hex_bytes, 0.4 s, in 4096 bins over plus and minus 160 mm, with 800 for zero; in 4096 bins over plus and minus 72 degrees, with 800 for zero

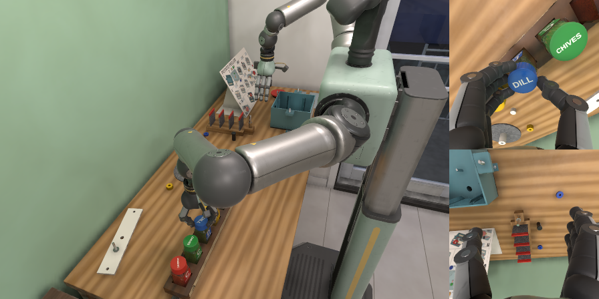R 158 589 1220, -1 100 1, -37 0 -93, 126, tips 0 -75 145, 23 74 147, 0 74 147, -23 74 147. L -118 740 605, 1 100 0, -93 1 -36, 40, tips 0 27 145, 23 -20 146, 0 -30 147, -23 -21 146. Base. Camera 859, -3 60 80, 100 5 0

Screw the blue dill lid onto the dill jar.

8008008008008008000008008008008008008008008008008008008007F37FB8088017FDD4FCE0800800800800800800800800800800800800800800800
